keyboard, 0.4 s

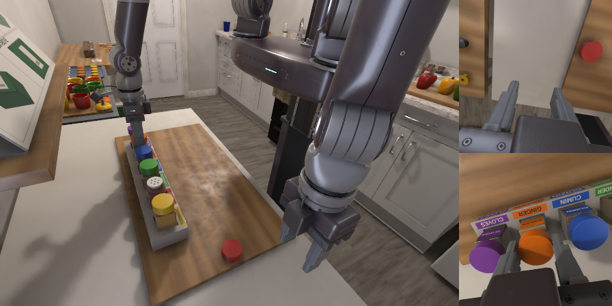R -255 372 599, 0 100 0, 39 0 -92, 46. L 141 332 216, 0 100 0, -47 0 88, 47. Base. Camera 495, 4 57 82, 100 -7 0

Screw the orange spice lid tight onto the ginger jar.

R> f3 w1 x6
